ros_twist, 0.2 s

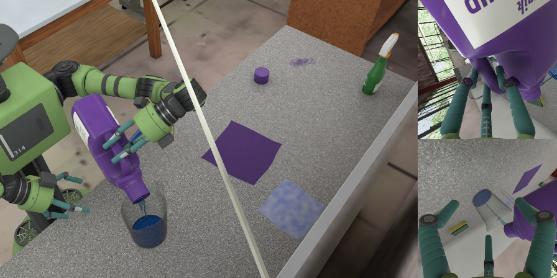R 431 -55 143, 39 59 -70, -62 74 28, 102. L 482 56 290, -37 -80 -47, -13 55 -83, 35. Camera 1033 -273 1070, -40 50 -77, 78 63 1

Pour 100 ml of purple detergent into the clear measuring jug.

right_twist: {linear: {x: 0.000, y: 0.000, z: 0.000}, angular: {x: 0.00, y: 0.00, z: 0.00}}
right_gripper: {position: 0.102}
left_twist: {linear: {x: -0.003, y: 0.003, z: -0.006}, angular: {x: 0.00, y: 0.00, z: 0.00}}
left_gripper: {position: 0.000}
